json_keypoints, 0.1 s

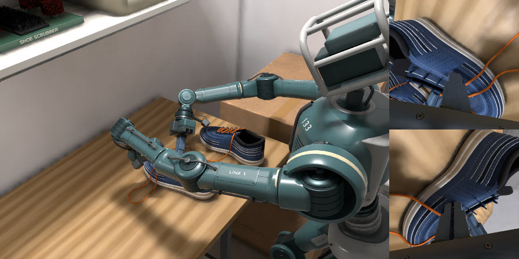R 543 -22 81, -19 74 -64, -72 34 60, 3. L 558 66 88, -40 -35 -85, 86 16 -48, 0. Base. Camera 24 884 919, 37 -73 -57, -90 -43 -3
{"right": {"points": [566.4, -110.9, 157.7, 551.5, -25.8, 73.7, 535.0, -18.2, 87.4]}, "left": {"points": [605.7, 108.4, 189.6, 566.3, 67.5, 83.4, 549.1, 64.2, 92.9]}, "base": [0.0, 0.0, 0.000]}

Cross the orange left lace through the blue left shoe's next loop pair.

{"right": {"points": [566.3, -109.6, 156.6, 550.1, -24.2, 73.3, 535.6, -17.6, 85.3]}, "left": {"points": [605.6, 108.3, 189.2, 566.3, 67.4, 83.0, 549.1, 64.1, 92.6]}}
